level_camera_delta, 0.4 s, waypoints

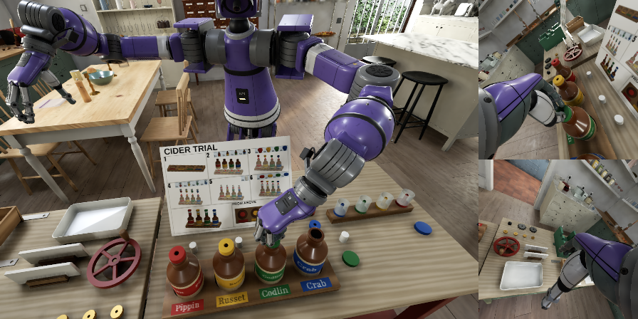R -518 233 537, 0 100 0, -36 0 -93, 96, tips 15 -12 123, 21 106 124, 4 106 125, -13 107 122. L 62 445 277, 0 100 0, 94 0 33, 10, tips 15 -35 124, 23 -60 125, 6 -61 125, -10 -40 66. Base. Camera 643, -2 62 78, 100 4 0

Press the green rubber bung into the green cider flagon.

R500500500t500500500 L501514500500500500506t499505502i501498501m500499501r500500501
